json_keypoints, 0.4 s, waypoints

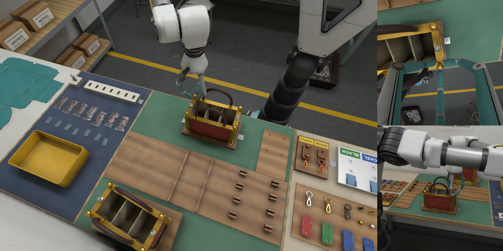R 335 -325 132, 0 0 -100, -50 -87 0, 21, tips 0 -17 199, 15 7 199, -14 9 199. Base. Camera 773 -84 740, -44 -28 -86, -49 87 -4
{"arm": {"points": [335.1, -325.0, 252.3, 345.0, -307.3, 132.2, 324.4, -343.1, 132.3], "thumb": [0.0, -17.3, 199.1], "index": [15.2, 6.8, 199.3], "middle": [-14.4, 9.5, 199.2]}, "base": [0.0, 0.0, 0.000]}

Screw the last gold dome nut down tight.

{"arm": {"points": [334.1, -325.1, 252.1, 342.4, -304.6, 132.1, 326.8, -346.3, 132.1], "thumb": [0.0, -19.1, 199.2], "index": [16.4, 9.1, 199.3], "middle": [-16.2, 9.4, 199.2]}, "base": [0.1, -0.2, 0.000]}
